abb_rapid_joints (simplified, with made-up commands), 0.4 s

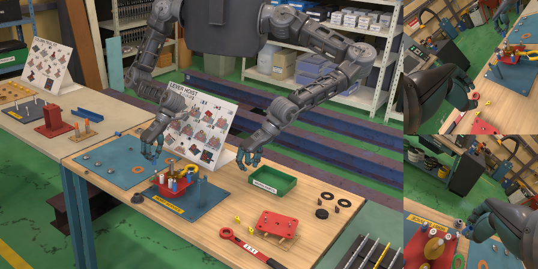R joints 15 22 -50 107 -10 -92 78, 462 -107 153, 0 1 -100, 88 -47 0, 9, tips 15 34 124, 24 58 125, 6 57 126, -10 43 56. L joints 46 71 -72 111 74 -37 -8, 474 266 215, -1 0 -100, -70 72 1, 26, tips 15 -26 124, 23 -67 125, 6 -67 125, -10 -40 66. Torso joints 604. Base. Camera 1636 538 947, -83 -32 -46, -37 93 2
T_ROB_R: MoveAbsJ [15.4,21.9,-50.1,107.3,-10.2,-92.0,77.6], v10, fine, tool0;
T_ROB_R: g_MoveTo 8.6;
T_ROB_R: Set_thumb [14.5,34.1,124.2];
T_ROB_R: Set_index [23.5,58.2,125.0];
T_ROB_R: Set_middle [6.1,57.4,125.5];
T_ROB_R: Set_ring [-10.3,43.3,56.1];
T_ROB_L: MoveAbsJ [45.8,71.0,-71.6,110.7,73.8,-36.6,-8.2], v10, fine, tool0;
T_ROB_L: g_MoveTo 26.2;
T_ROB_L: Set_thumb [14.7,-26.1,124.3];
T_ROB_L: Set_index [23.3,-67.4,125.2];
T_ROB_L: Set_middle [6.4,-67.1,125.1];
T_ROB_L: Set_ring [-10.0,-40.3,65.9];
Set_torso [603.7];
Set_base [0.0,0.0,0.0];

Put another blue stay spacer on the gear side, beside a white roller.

T_ROB_R: MoveAbsJ [15.2,21.2,-50.5,105.7,-10.9,-90.7,78.2], v30, fine, tool0;
T_ROB_R: g_MoveTo 0.0;
T_ROB_R: Set_thumb [15.5,46.2,120.2];
T_ROB_R: Set_index [22.3,52.0,123.0];
T_ROB_R: Set_middle [6.0,50.9,122.7];
T_ROB_L: MoveAbsJ [45.8,71.0,-71.6,110.7,73.9,-36.6,-8.2], v10, fine, tool0;
T_ROB_L: g_MoveTo 26.3;
T_ROB_L: Set_thumb [14.5,-26.2,124.3];
T_ROB_L: Set_middle [6.5,-67.1,125.1];
T_ROB_L: Set_ring [-10.0,-40.2,65.9];
Set_base [0.0,-0.1,0.0];
